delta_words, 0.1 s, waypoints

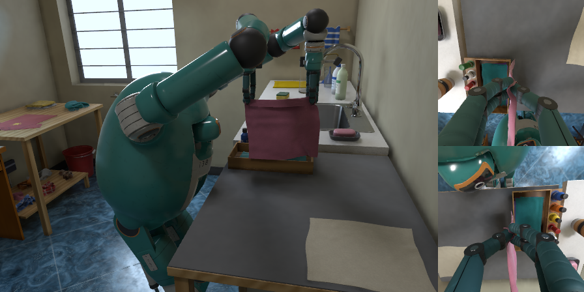R 88 256 1140, 0 100 0, 25 0 97, 0, tips 0 -6 145, 12 4 147, -12 5 147. L 291 252 1094, 1 100 1, -25 1 -97, 0, tips 0 7 146, 12 -4 147, -12 -5 147. Base. Camera 524, -1 35 94, 100 4 0

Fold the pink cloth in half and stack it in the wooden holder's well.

R right 5 down 3 near 11 tipaway 0t500521488i500484492m500483491 L right 5 down 3 near 11 tipaway 0 open 1t500477488i500517491m500518490 B500500500
